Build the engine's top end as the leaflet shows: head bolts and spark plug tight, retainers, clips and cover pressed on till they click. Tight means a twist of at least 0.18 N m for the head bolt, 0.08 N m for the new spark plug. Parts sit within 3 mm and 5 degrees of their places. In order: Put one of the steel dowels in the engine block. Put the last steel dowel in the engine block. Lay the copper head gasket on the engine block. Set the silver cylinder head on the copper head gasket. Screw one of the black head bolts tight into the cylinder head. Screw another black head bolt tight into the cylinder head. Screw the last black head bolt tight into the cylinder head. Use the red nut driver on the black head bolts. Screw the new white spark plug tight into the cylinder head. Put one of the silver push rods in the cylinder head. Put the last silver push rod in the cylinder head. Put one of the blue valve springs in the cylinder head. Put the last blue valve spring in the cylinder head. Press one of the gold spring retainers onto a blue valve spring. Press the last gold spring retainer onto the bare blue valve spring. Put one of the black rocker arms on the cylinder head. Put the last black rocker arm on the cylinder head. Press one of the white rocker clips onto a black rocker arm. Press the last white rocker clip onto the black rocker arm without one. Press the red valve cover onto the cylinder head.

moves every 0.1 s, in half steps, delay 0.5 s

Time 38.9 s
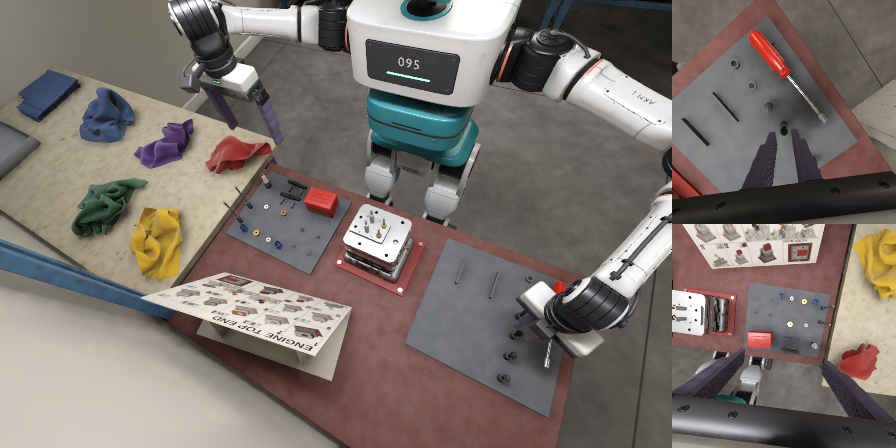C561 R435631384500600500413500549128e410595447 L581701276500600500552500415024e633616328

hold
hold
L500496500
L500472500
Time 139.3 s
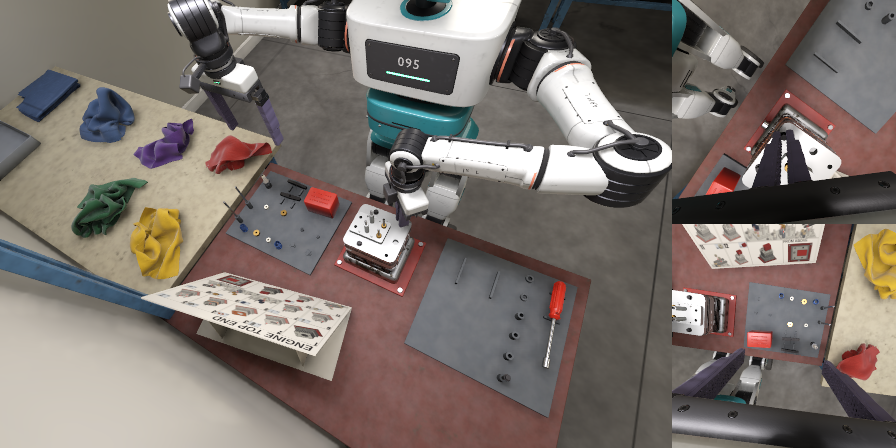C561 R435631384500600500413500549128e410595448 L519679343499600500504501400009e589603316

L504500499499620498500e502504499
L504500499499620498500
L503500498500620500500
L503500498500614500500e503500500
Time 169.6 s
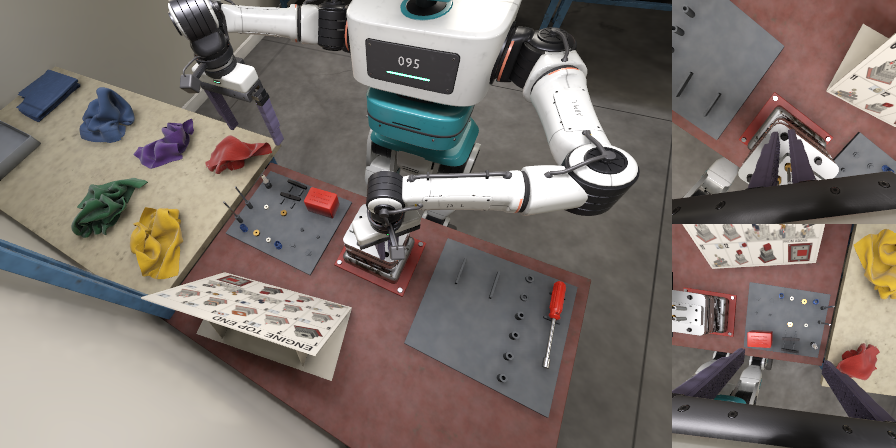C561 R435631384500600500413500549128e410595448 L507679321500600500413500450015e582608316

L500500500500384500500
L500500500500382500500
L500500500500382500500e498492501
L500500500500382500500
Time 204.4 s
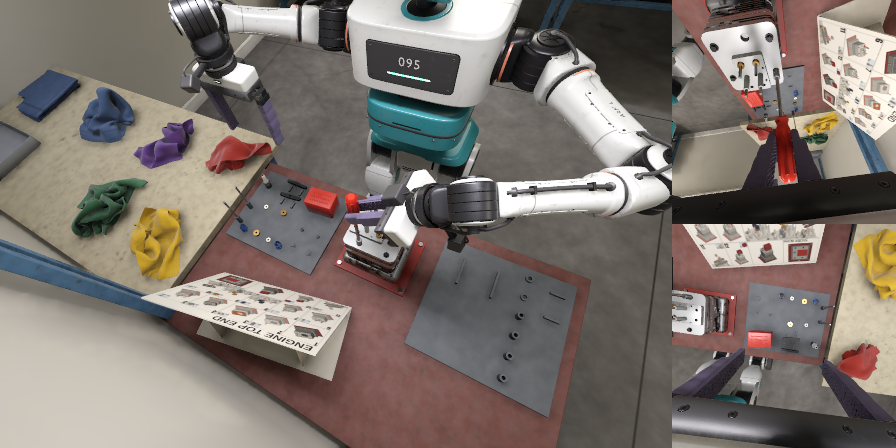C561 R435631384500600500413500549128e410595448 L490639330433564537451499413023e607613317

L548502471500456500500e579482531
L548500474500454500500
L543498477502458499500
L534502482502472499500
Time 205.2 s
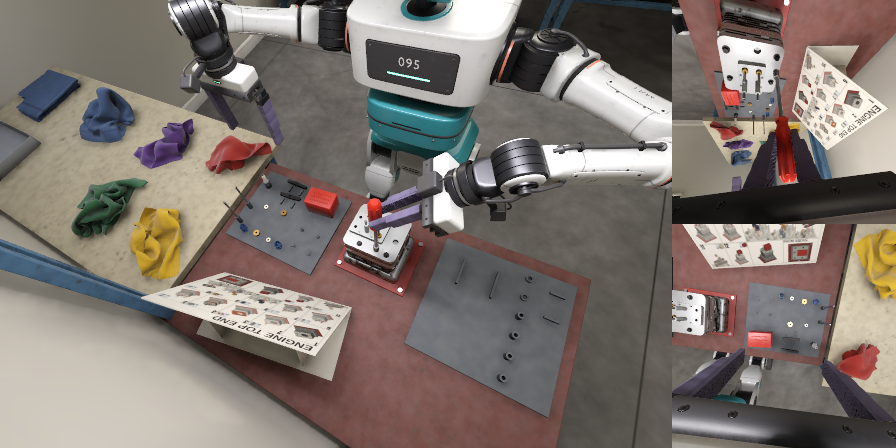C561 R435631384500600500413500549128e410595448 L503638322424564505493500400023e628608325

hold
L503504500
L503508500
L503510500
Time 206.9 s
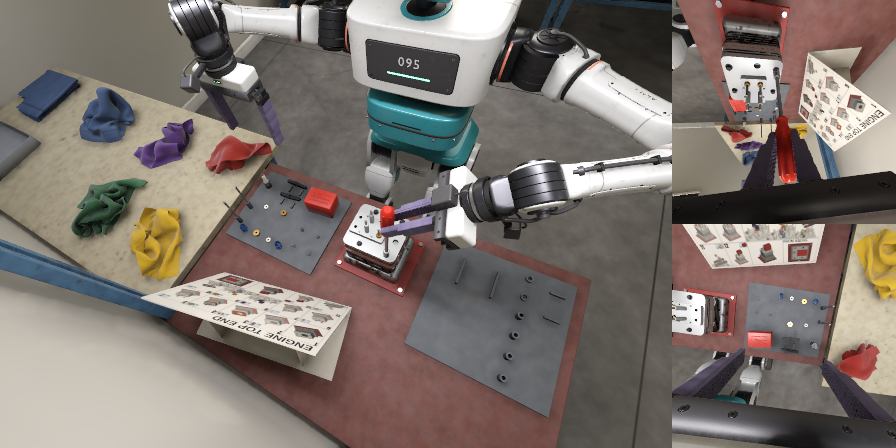C561 R435631384500600500413500549128e410595448 L507641321426564520473500404023e629612325

L501500502500522500500
hold
hold
L501500502500512500500
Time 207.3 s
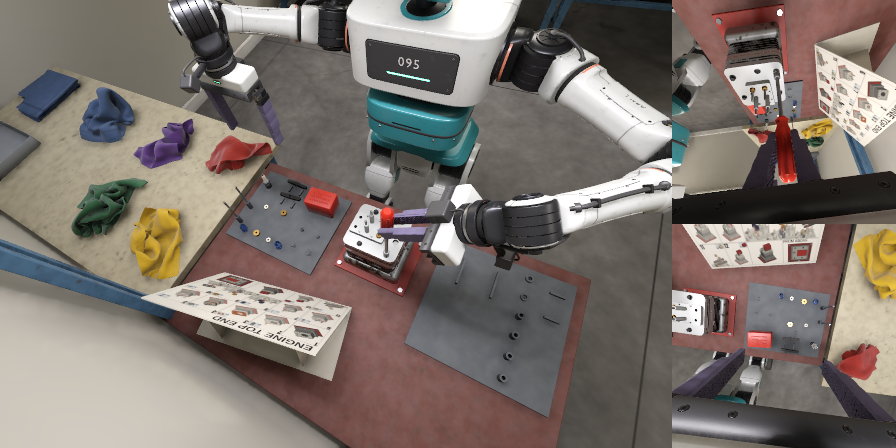C561 R435631384500600500413500549128e410595448 L507641321435565540447500415023e619613321

L501500502500520500500
L500500500500516500500
hold
hold
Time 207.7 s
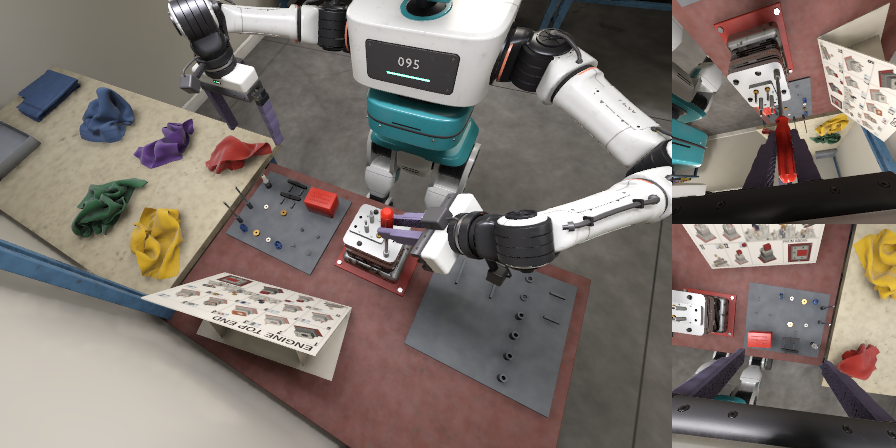C561 R435631384500600500413500549128e410595448 L507641321439565545440500420023e615614319

hold
L502496499498486501500
L502492499500470503500
L501484502501476502500
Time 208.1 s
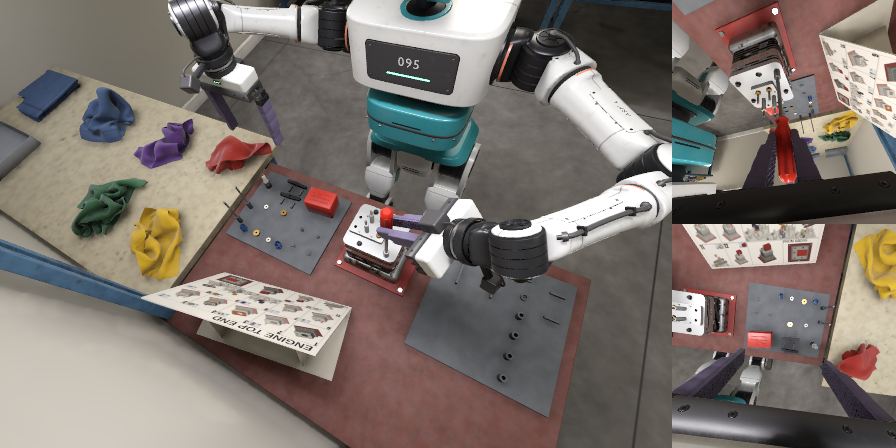C561 R435631384500600500413500549128e410595448 L507641321443565550434500425023e612614318

L500480500
L497482500
L500488503
L511494517500502500500e515490506
L521498537500504500500
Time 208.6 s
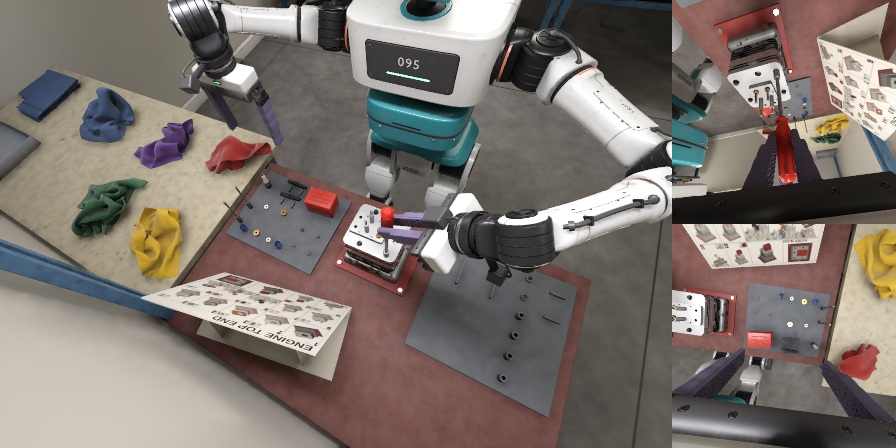C561 R435631384500600500413500549128e410595448 L507640321436565542445499417023e618614320

L531500557499508498500
L537502572499512498500
L536502571499512498500
L530502560499512498500
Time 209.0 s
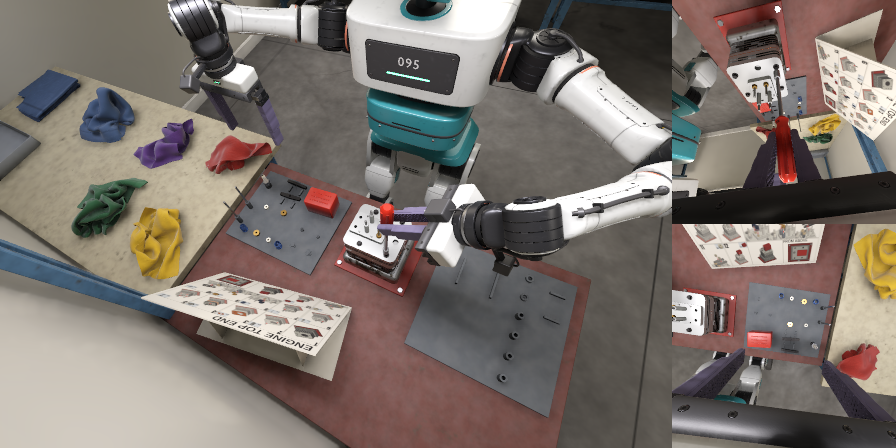C561 R435631384500600500413500549128e410594448 L507637322436564542446500416023e619612321

L521502541502508499500
L515502526502504499500
L508502514
hold
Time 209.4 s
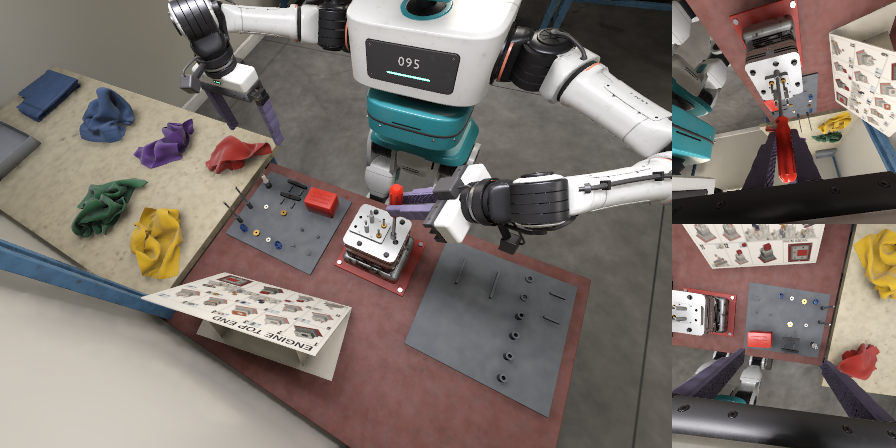C561 R435631384500600500413500549128e410594448 L514637335439566545440499420023e626612324

hold
hold
L499504498
L499508498
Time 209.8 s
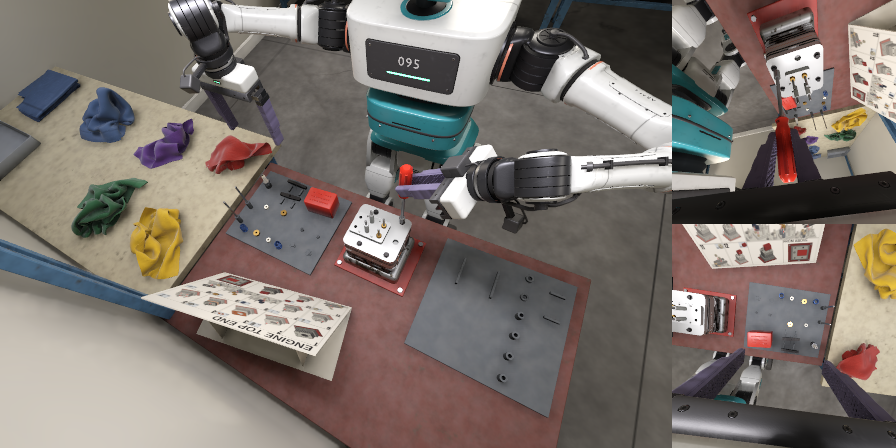C561 R435631384500600500413500549128e410594448 L518638343442566547437500423023e629613326

L499510498e501498502
L500508500e504498502
L500506500e504500502
L500508500500502500500
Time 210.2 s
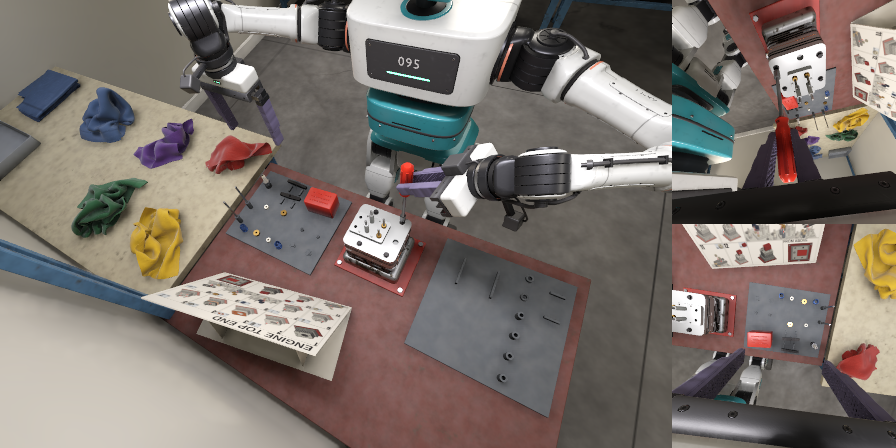C561 R435631384500600500413500549128e410594448 L518638343442566547437500423023e629613325

L500508500500514500500
L501508502500528500500
L501510502500534500500
L501508502499534498500
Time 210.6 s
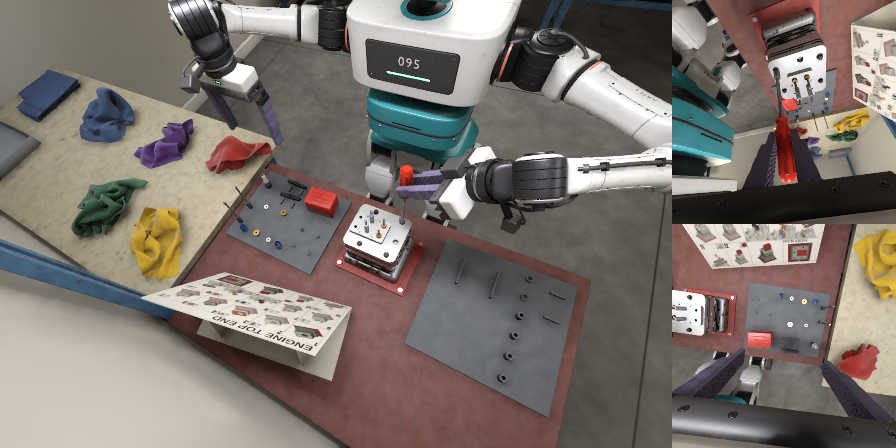C561 R435631384500600500413500549128e410595448 L518640343442566547437500423023e629613326

L500506503497534500500
L500506503498534501500
L500500500500534500500e445496481
L500500500500534500500
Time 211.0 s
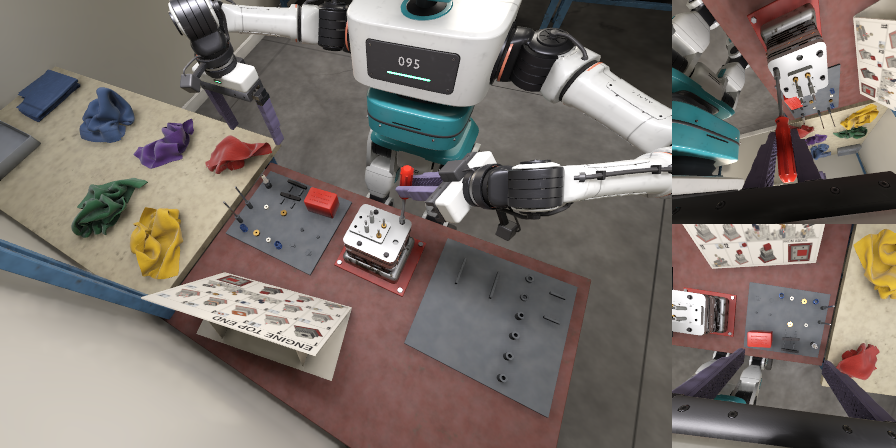C561 R435631384500600500413500549128e410595448 L519640343449565555427500432023e623614322

L501500502498534501500
L501500502498532501500
L501500502501522502500
hold
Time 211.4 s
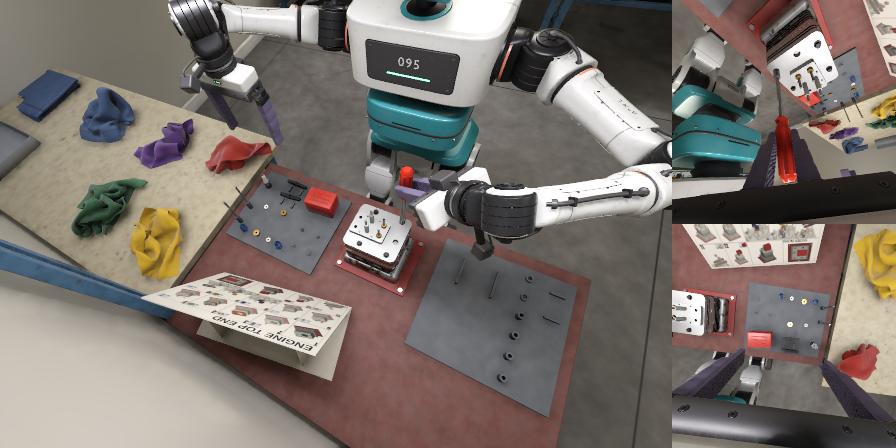C561 R435631384500600500413500549128e410594448 L519641343464566566412500453023e611614318

hold
L500500500500514500500
L500500500500522500500
L500500500500518500500
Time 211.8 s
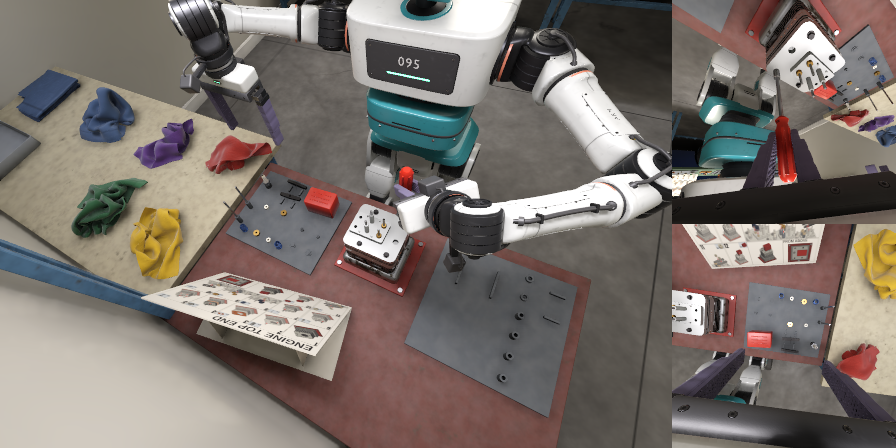C561 R435631384500600500413500549128e410594448 L519641343481566572403500474023e601614316

hold
hold
L500498500498482501500e539496505
Re499506496 L500494500498464501500
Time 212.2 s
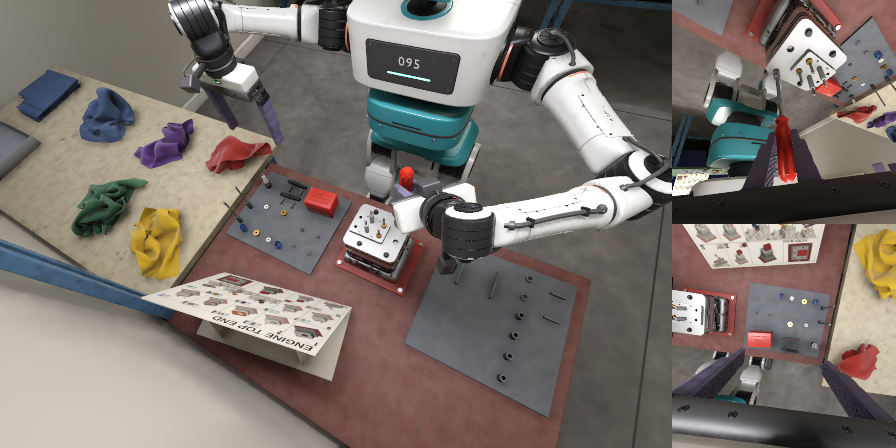C561 R435631384500600500413500549128e410594448 L519641343485566574402500480023e597614316

L500486500501472502500
L500480500
L497476500
L497486502500498500500
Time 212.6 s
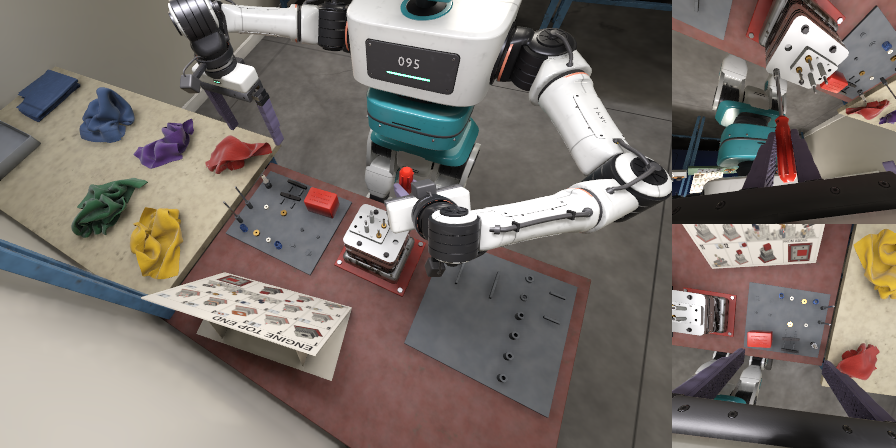C561 R435631384500600500413500549128e410594448 L519641343488566575401500484023e596614316

L480494513500490500500
L459498521500480500500e500492500
L440500530500470500500e500490500
L437502533500466500500e503494500
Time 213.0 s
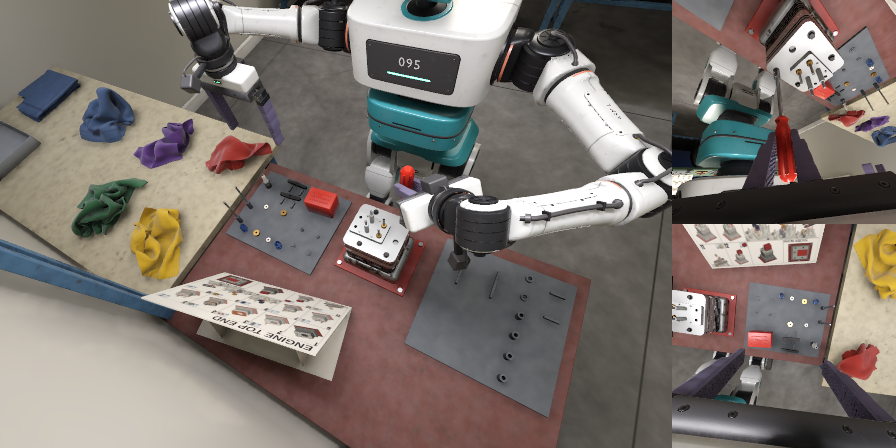C561 R435631384500600500413500549128e410595447 L519638343475566571405499467023e605613317

L451504528502474499500e500498500
L468506517502484499500e497500500
L483504508e497500500
hold
